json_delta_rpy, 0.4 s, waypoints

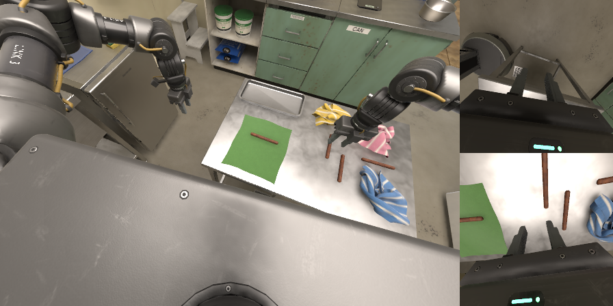R 509 -302 982, 0 0 -100, 0 -100 0, 40. L 523 336 962, 0 0 -100, 100 0 0, 36. Base. Head 16 65. Camera 108 15 1531, 40 11 -91, 27 -96 0

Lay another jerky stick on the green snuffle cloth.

{"right": {"position": {"x": 1.0, "y": 2.0, "z": -0.3}, "rotation": {"roll": -0.1, "pitch": 0.0, "yaw": 0.0}}, "left": {"position": {"x": -1.2, "y": 1.0, "z": -0.3}, "rotation": {"roll": -0.1, "pitch": -0.1, "yaw": 0.0}}, "base": {"forward": 0.0, "left": 0.0, "turn_left": -6.1}}
